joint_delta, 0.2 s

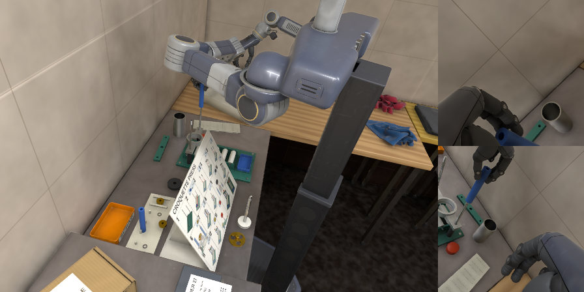R joints 91 78 -80 92 105 -75 -47, 422 -400 1157, 0 0 -100, 71 70 0, 27, tips 15 26 124, 24 68 126, 6 68 125, -10 40 66, -22 39 60. L joints -17 91 -102 74 56 -86 104, 477 -152 1121, 3 0 -100, -99 -14 -3, 9, tips 15 -34 123, 24 -57 125, 5 -59 125, -10 -43 56, -22 -42 51. Torso joints 755. Base. Camera -123 825 1744, 34 -69 -63, -85 -52 10

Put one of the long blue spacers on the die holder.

Rt500500500i500500500m500500500r500500500l500500500 L493484491491488505505491t503479492i497514494m500510495r500500500l501501501 B500500500
